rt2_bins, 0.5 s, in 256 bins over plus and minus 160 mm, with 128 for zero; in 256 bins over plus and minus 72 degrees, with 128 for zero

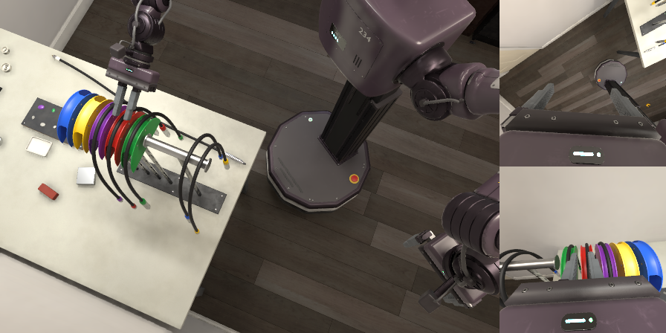R 674 -170 1297, 72 50 -48, 57 -82 0, 20. L 327 498 1413, 0 0 -100, 0 -100 0, 110. Base. Camera 634 339 2220, -15 -24 -96, -84 54 0

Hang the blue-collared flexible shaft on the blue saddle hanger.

0 75 201 134 132 121 129 209 128 128 128 128 128 128 0 128 128 128
